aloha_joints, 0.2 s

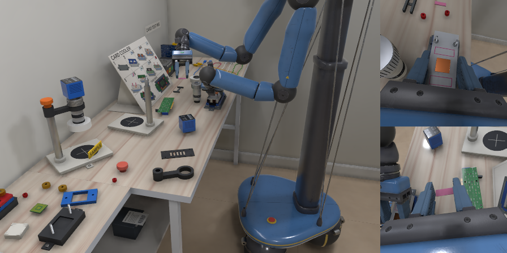R joints -5 21 94 52 -104 111, 537 -3 154, -4 77 -64, 100 5 0, 35. L joints -15 -1 105 52 -96 103, 381 -43 57, -16 -76 -63, -98 20 0, 52. Torso joints 706. Base. Camera 387 1491 646, 7 -89 -45, -100 -7 -2
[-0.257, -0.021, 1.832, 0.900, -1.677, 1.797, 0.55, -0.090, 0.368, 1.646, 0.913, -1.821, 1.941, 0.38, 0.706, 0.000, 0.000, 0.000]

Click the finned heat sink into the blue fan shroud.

[-0.260, -0.025, 1.810, 0.899, -1.657, 1.777, 0.44, -0.090, 0.367, 1.646, 0.913, -1.820, 1.941, 0.35, 0.706, 0.000, 0.000, 0.000]
